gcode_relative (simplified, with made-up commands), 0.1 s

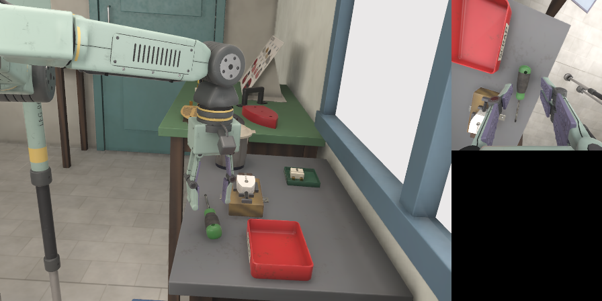R 653 -4 789, 0 0 -100, -79 -61 0, 52. Base. Camera 879 -623 1123, -29 89 -35, 94 33 6

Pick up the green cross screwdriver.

G91 G1 X0.7 Y2.4 Z-2.2 A-0.1 B0.1 C-2.2 S52.2
